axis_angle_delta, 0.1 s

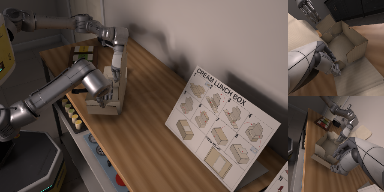R 663 -213 140, 0 16 -99, -4 99 16, 27, tips 15 29 134, 25 72 136, 7 72 135, -11 73 132. L 665 84 43, 1 0 -100, -8 100 0, 0, tips 18 -42 121, 20 -56 123, 7 -49 68, -11 -46 60. Base. Camera 929 -1182 920, -8 79 -60, 99 10 0

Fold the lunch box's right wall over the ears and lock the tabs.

right position: 0.3 -2.9 -0.1; rotation: 1.00 0.04 0.00 7.5; gripper: 3.4; thumb: -0.1 -0.5 0.0; index: 0.0 0.5 -0.1; middle: 0.0 0.5 0.0; ring: 0.0 0.5 0.0
left position: 0.1 0.0 -0.6; rotation: 0.07 0.99 -0.13 0.6; thumb: 0.4 -2.6 -1.4; index: 0.5 2.2 -1.4; middle: 0.0 0.1 0.0; ring: 0.0 0.1 0.1
base: 0.0 0.0 0.0
